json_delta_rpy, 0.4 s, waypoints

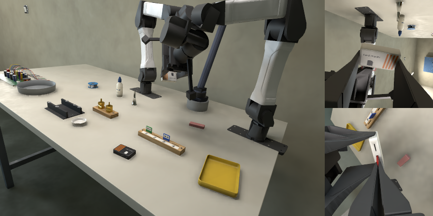R 228 4 208, 35 52 -78, -32 -71 -63, 2. L 254 23 186, -37 -79 -48, 88 -47 9, 54. Camera 774 456 335, -70 -61 -37, -68 73 10

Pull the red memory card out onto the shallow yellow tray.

{"right": {"position": {"x": -1.6, "y": -12.5, "z": 31.6}, "rotation": {"roll": 2.6, "pitch": -2.0, "yaw": -1.3}, "grip": 0.00}, "left": {"position": {"x": 10.6, "y": 12.9, "z": -16.5}, "rotation": {"roll": 5.7, "pitch": -2.8, "yaw": 1.7}, "grip": 0.59}}
